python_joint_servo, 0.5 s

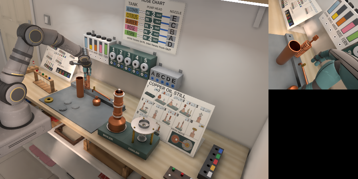R joints -6 24 -10 102 48 32 -70, 551 48 978, -1 0 -100, 85 52 -1, 65, tips 13 1 104, 20 78 105, 5 78 105. Torso joints 572. Base. Camera -276 -867 1590, 73 48 -49, 59 -81 9
arm.servo_j([-0.097, 0.417, -0.167, 1.775, 0.835, 0.556, -1.222])
arm.gripper.move(0.065)
arm.move_thumb(0.013, 0.001, 0.104)
arm.move_index(0.020, 0.078, 0.105)
arm.move_middle(0.005, 0.078, 0.105)
torso.move(0.572)
base.move(0.000, 0.000, 0.000)

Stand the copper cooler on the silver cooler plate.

arm.servo_j([-0.216, 0.645, -0.077, 1.539, 0.825, 0.561, -1.235])
